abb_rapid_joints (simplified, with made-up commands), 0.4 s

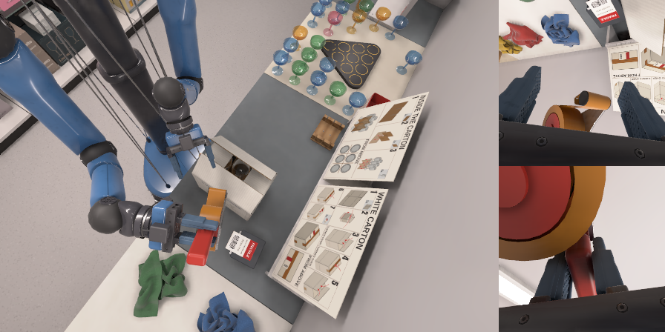R joints -1 22 110 57 -56 -10, 670 -50 576, 71 71 3, -63 61 48, 26. L joints -35 7 138 -15 -101 12, 477 9 433, 69 -18 -70, 24 97 0, 89. Torso joints 822. Base. Camera 715 -29 1105, -22 24 -94, 58 81 7
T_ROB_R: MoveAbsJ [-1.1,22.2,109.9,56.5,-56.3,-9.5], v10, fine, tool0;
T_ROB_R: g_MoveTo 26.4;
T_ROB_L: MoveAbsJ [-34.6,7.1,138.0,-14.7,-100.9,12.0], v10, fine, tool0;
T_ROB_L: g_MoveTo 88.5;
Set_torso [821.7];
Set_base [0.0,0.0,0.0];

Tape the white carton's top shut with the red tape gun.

T_ROB_R: MoveAbsJ [0.2,27.1,103.9,71.9,-61.3,-30.0], v200, fine, tool0;
T_ROB_R: g_MoveTo 0.0;
T_ROB_L: MoveAbsJ [-34.7,7.0,138.0,-14.7,-100.9,12.0], v10, fine, tool0;
Set_base [0.1,0.0,0.0];
